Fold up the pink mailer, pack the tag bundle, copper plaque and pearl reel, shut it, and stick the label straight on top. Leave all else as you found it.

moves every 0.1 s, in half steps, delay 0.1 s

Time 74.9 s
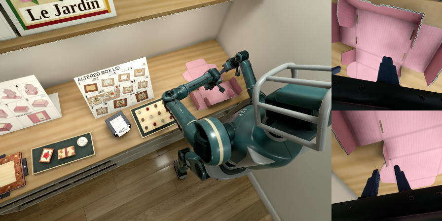C566 R632739438492598519408500462033e665711363 L602737400527595516412531464000e525686349

hold
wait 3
R504522500486500493497 L528526509500500496500
R509542500473500488494 L559554517499500489500e549522506
R508552498467498486500 L574568523500502487500
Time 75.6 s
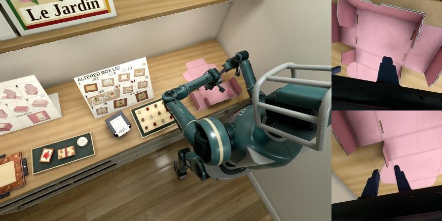C566 R632740438493598516408500462032e664710364 L604738401528594517413532464000e527687350

R504550498467498486495 L573564524500502487500
R500548496467500486500 L564562519501502488500
R498542496471500489478 L551558516502502490500
R498526496483500492500 L533548509
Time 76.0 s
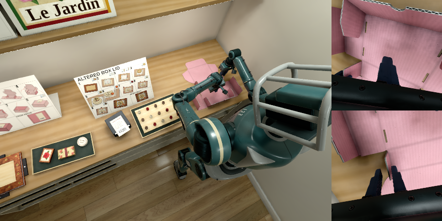C566 R634751438503600492408500461022e658701373 L619752405537592515416540464000e540693350

R499508498494500496500 L516536501
L504530498
R501502497 L502526499
L502518499
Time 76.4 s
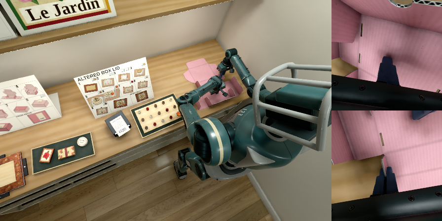C566 R633754438507599484408500461002e655697376 L623761406539591516416542465000e546696349

hold
hold
R501500493503500503500 L497518497
R505494487509500505500 L494520496
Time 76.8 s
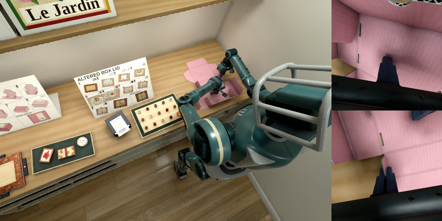C566 R633754438507599485408500461002e655697376 L623761406539590517416543465000e547697348

R508490479514500507500
R511488471517500508500 L492520497
R514490463520500510500 L491520500
R515494456521498512500
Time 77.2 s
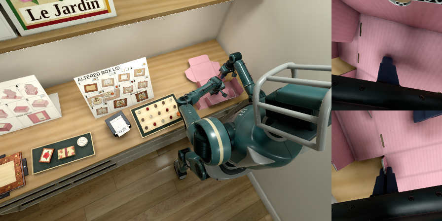C566 R635752434501600500408501462003e661707367 L623761406540590516417543466000e546697348

R516502453520498510500 L489520505
R515510451517498508500
R515522451514498507500 L488520508
R514530454517496508500
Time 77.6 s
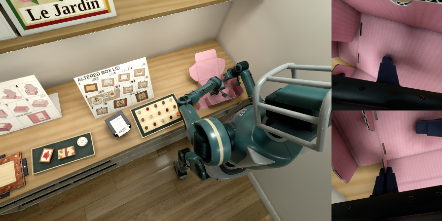C566 R638751427493598519407501463002e670717353 L623761405541590516417544466000e546697348

R512538459515498509500
R508542465511498506500 L487520510
R506542475503498503500
R503540483
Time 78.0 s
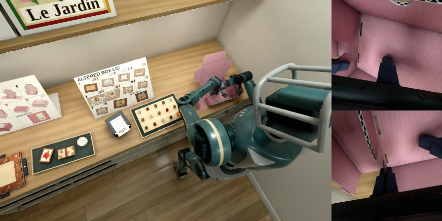C566 R640754421487593534407501462002e677723338 L623761405541590516417544466000e546697348

R503538488
R500536491
R499534494
hold
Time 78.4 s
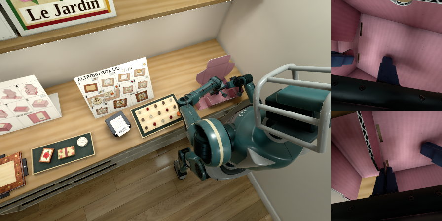C566 R641756419486593535408501462003e678724335 L623761405541590516417544466000e546697348

hold
hold
hold
hold
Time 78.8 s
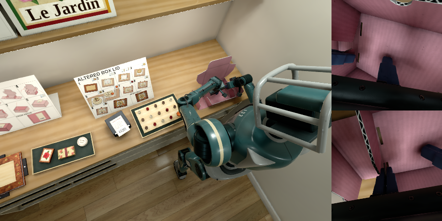C566 R641757419487593534408501462002e678724334 L623761406541590516417544466000e546697348

R496524502 L481482502500498504510
L476446496498498505516e459476512
R497524499 L474428488498498505500
L473436484497500508520
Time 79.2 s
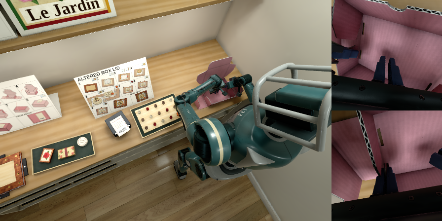C566 R641758419486593534408501461003e678724335 L620754405539591516416542465013e542695349

L469450486497500508500
L467456486497500508516
L466458485494500507500
L468460484494500507516
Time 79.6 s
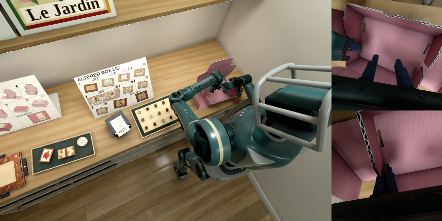C566 R641758419486593534408501461002e678724334 L613743401533593515414536464041e534690350

L466466485495500509500
L464474484497500508516
L458482484497500508500
L455488483495500509516e464482494
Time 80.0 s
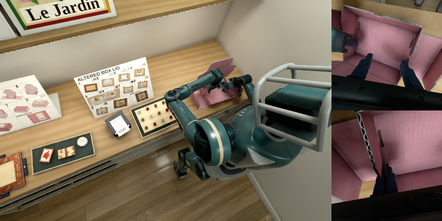C566 R641758419486593534408500461002e678724334 L606736397528595512412531463065e528687350

L452494482495500509500
L450498481495500509516
L449500480494500507500
L452500482494500507500
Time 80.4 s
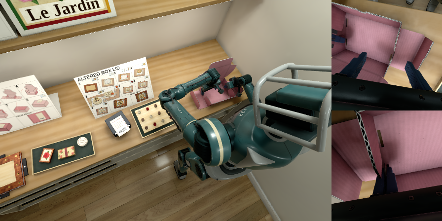C566 R641758419486593534408501461002e678724334 L596734393522597510411524462090e521684349

L471500489
L490500498
R499516498496500500500
hold
hold
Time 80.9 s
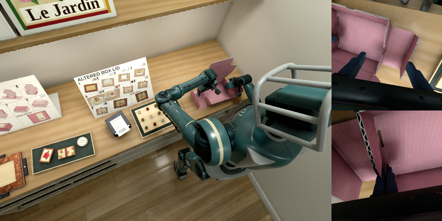C566 R641758419486593534408500461002e678724334 L591734391520598508410521462090e516683346

hold
L502504504
hold
hold
L499502503
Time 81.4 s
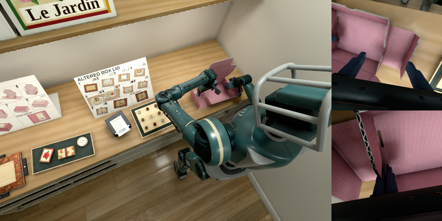C566 R641758419486593534408500461002e678724334 L591734391520598508410521462090e517683347

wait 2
L485502500500502500512
L471506498500504500520
L468522497500504500500
L479542497
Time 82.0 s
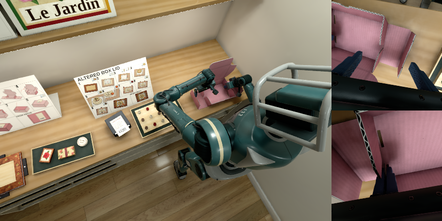C566 R641758419486593534408501461002e678724334 L587735390520598508409521463109e514683345

L494562501
L504572505
L510572507e522524499
L512566508e522520501
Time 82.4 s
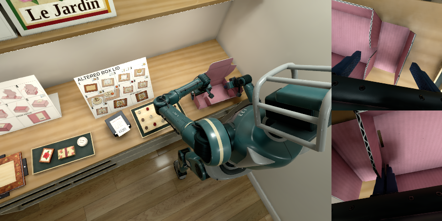C566 R641758419486593534408500461002e678724334 L586748391520598507409521464110e514688342

L511554506
L513540505
L519522509
L525506511
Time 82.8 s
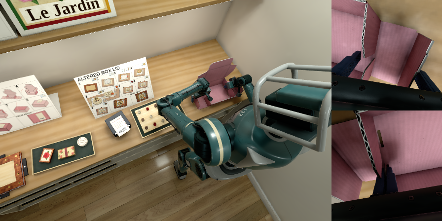C566 R641758419486593534408501461002e678724334 L589758391520598507409521464110e519692342

L520490510
L516476510502502499500
L518466509
L522460510
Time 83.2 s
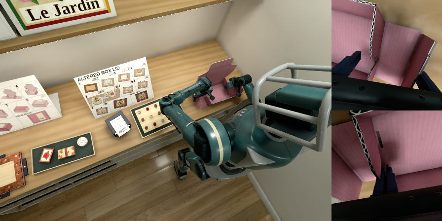C566 R641758419487593534407501462002e678724334 L591756393519598507409520464110e522692344

L527456512
L528460513
L506486504
R495514494 L477518493
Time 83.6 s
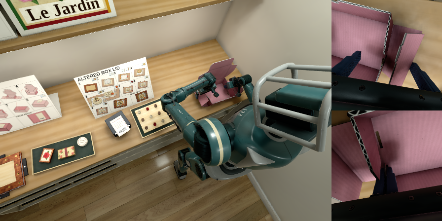C566 R641758419487593534407501462002e678724334 L595748394518598507409520464110e523689347

L463540486
L471546489e478510481
L489540494e494508492
L501526502
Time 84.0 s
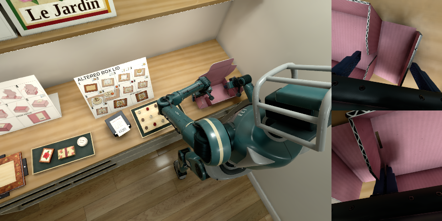C566 R641758419487593534407501462002e678724334 L589756392520598508409521465110e519691343

L514510507499500498500
L522496510502500495500
L524478509506500484500
L519466509509500476500
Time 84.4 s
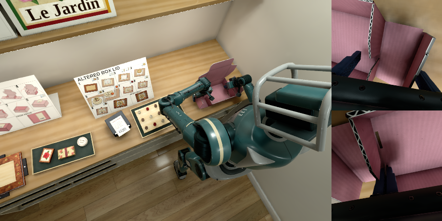C566 R641758419487593534407501462002e678724334 L592757393522597508409524465110e521692343

L519462509512500474500
L519468509514498478500
L517476508516498482500
L514478507514498483500
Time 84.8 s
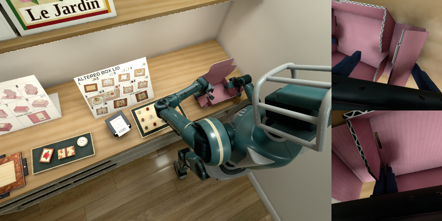C566 R641758419487593534407501462002e678724334 L594750394536592517415540466110e516693340

L515476509514498483500
L516478510514496483500
L516480510514496483500
L514480511514496483497
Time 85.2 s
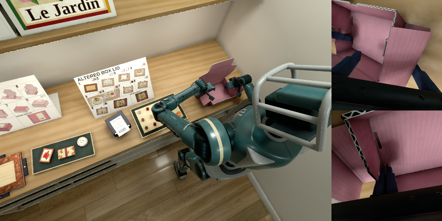C566 R641759419487593534407501462002e678724334 L597746395546585526421552469110e513694336

L510482508514496483500
L508488507512496483496
L506490508512496483500
L506490508512496483486
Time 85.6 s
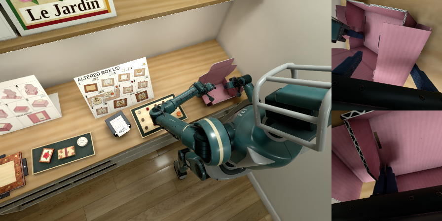C566 R641759419487593534407501462002e678724334 L599742397554576535429564472104e510697332

L506494508512496483500
L506498508512494483481
L505504506511494490500
L504508505505496497480
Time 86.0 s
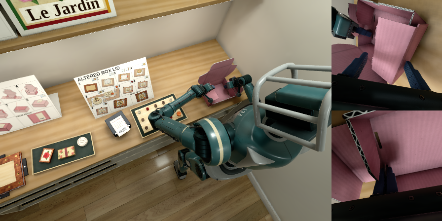C566 R641759419487593534407500462002e678724334 L600741398561566544437574475078e509700327

L501510502502496504500
L496510502502496508481
L494512501500496513500
L494510501499494518492
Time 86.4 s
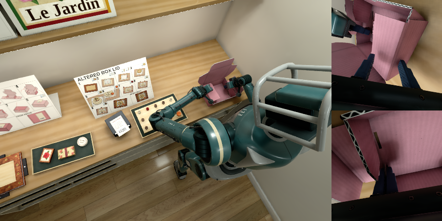C566 R641759419487593534407500462002e678724334 L599743398557568547435572475050e510702325

L495510503498494523500
L497510503497494528500e523496527
L498512505500492533500e530496532
L498514505502490537500
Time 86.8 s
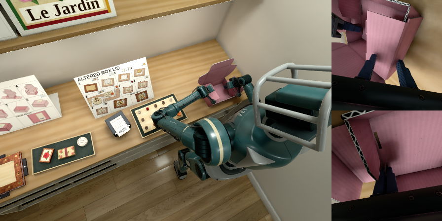C566 R641759419487593534407501462002e678724334 L598745398542577548425559471046e513702329

L499518507502490539500
L500522509504490538497
L500526509506490537500
L498526505510492535490
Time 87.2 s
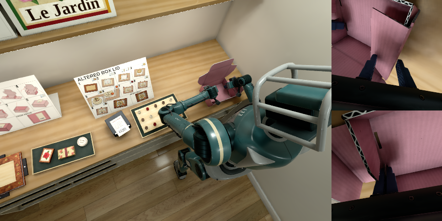C566 R641759419487593534407501462002e678724334 L599748400517584552414538467044e522702335

L493526503510494535500
L490524502507496534484
L483530501505496535500e534498515
L479532498503496536490
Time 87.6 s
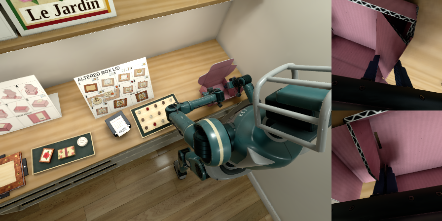C566 R641759419487593535407501462002e678724334 L598750400495581559408519465032e531703339

L474534497500496533490
L470536496496498530490
L470538496
L474540497
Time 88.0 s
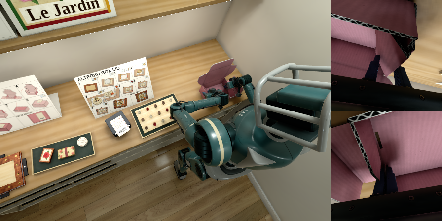C566 R641759419487593534408501462002e678724334 L597750400482575563406506465030e536703341

L476542496490496511500
hold
hold
L477540498490496507490
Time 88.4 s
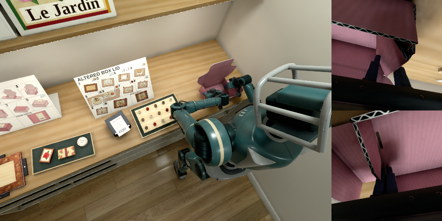C566 R641759419487593534408501462002e678724334 L597750400480574564406504465029e537703342

hold
hold
hold
L477536498489498505500
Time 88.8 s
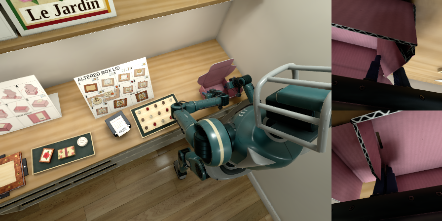C566 R641759419487593534408501462002e678724334 L597751400479574563406504465027e537703341

hold
L479536497489498505490
hold
L479534498
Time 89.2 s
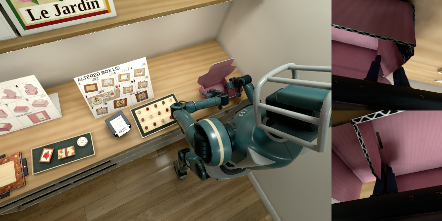C566 R641759419487593534408501462002e678724334 L597751400479575563406504465026e537703341

hold
hold
L479532498494498505490
hold
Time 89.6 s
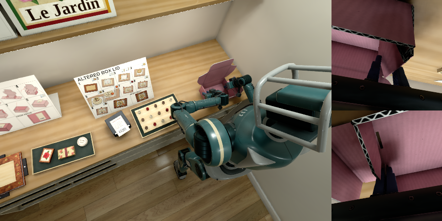C566 R641759419487593534408501462002e678724334 L597751400479575562406503465024e537703341

hold
L482530499491498504500
L482530499
L482530499491498504490
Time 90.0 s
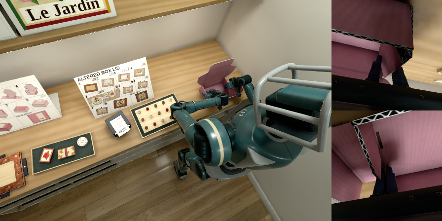C566 R641759419487593534408501462002e678724334 L596751399479575562407503465022e537703341

hold
hold
hold
L485526500493498503490
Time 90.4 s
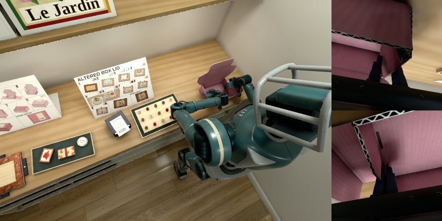C566 R641759419487593534408501462002e678724334 L596752399478576562407503464020e537703341

L485526500
hold
hold
hold
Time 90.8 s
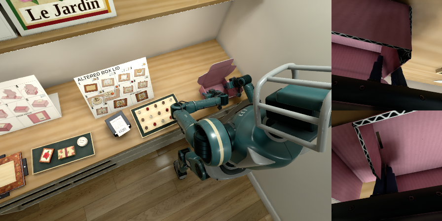C566 R641759419487593534408501462002e678724334 L596752399478576561407502464018e537703341

hold
hold
hold
hold
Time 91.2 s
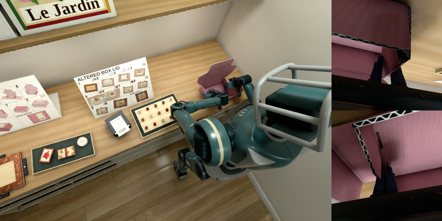C566 R641759419487593534408501462002e678724334 L596752399478576561407502464017e537703341

L487522501495500503490
hold
L490522502496500502493
L493520503496500502495
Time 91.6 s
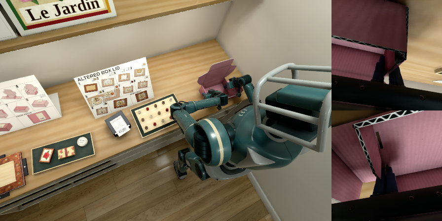C566 R641759419487593534408501462002e678724334 L595753399478576561407502464011e537703341

L493518503496500502495
L495514503496500502495
L495504504496500502495
L495496504496500502495
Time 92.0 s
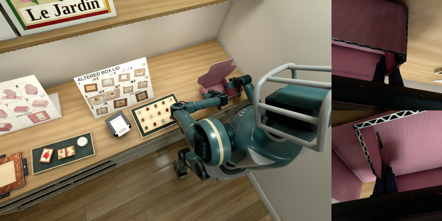C566 R641759419487593534408501462002e678724334 L595753399477576561407501463009e537703341

L497488503
L501488502497500499500
L503492501
hold
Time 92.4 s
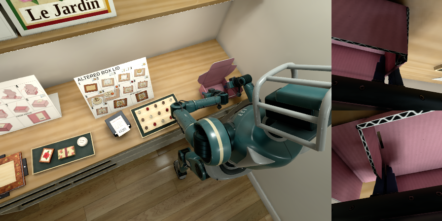C566 R641759419485593533408499462002e678724334 L594751400476577560407499463009e537703342

hold
L502506499500502496506
L500514500
L502522499e497502499
L502526499
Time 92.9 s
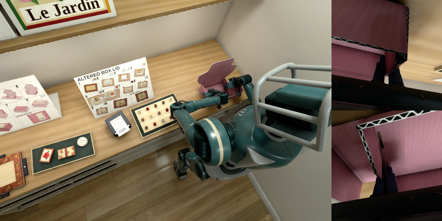C566 R641759419486593533408500462002e678724334 L594752399477577560407500464009e537703341

L503528501498500501500
L503538501
L503540501497502499506
L502542499
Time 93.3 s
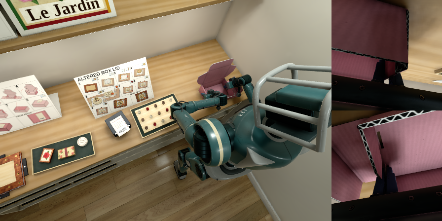C566 R641759419487593534408501462002e678724334 L594755399476576561407500463010e537703341

L502540499
L500542500
L501538502503502501500
L500534504506502504500
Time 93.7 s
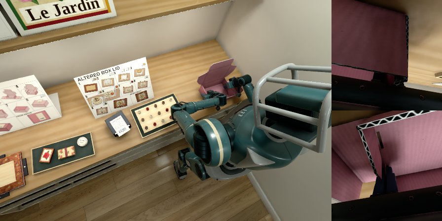C566 R641759419487593534408501462002e678724334 L594757399477577559407500463010e538704341

L498532505509502505500
L498530505511502504500
hold
hold
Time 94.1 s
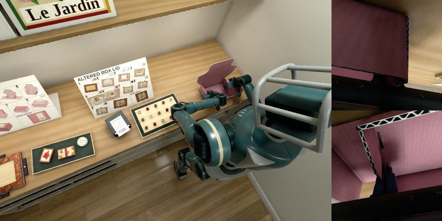C566 R641759419487593534408501462002e678724334 L594757399477577559407501463010e538704340

L498530505509502505500
hold
L498534505
L498536505
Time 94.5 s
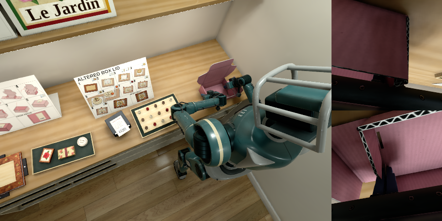C566 R641759419487593534408501462002e678724334 L594757399477577560407501463010e538704340

L499534507511502506500
L499532507514502507500
L499532507514502507500
L499532507514502507500
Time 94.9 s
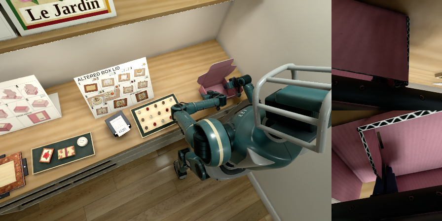C566 R641759419487593534408501462002e678724334 L594757399476576560407501463010e538704340

hold
hold
hold
L498538505
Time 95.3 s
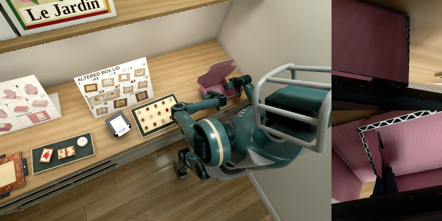C566 R641759419487593534408501462002e678724334 L594757400476576561407501463010e538704340

L498540505
L497540508515502509500
L497538508518502509500
hold
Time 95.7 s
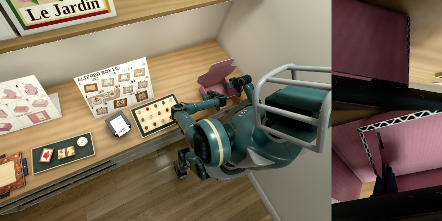C566 R641759419487593534408501462002e678724334 L594757400476575562407501463010e538705340

L497538508517502508500
hold
hold
hold
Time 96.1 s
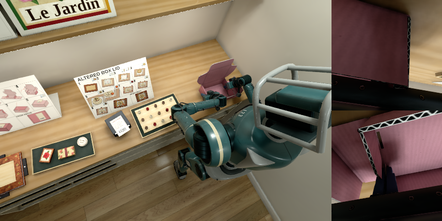C566 R641759419487593534408501462002e678724334 L594757400476574562407501463010e538705340

L496538506
hold
hold
hold
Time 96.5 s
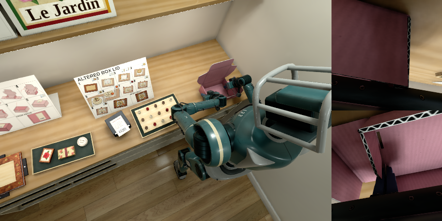C566 R641759419487593534408501462002e678724334 L594757400476574563407501463010e538705340

R499504498496498500511 L496524506515502509490e505504497
R500490500498500501521 L496512506e504500500
R500456500500500500500e494498507 L496510506
R503420501502500499526 L494512505
